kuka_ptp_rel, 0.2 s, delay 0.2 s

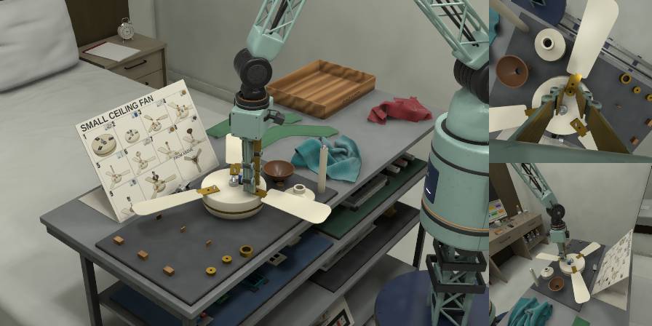R joints -16 38 117 0 25 -147, 681 187 917, 0 0 -100, 29 96 0, 33. Torso joints 148. Base. Camera 627 1719 1885, 4 -86 -51, -100 -5 0

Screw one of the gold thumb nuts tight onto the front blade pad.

GRIP(17.7)
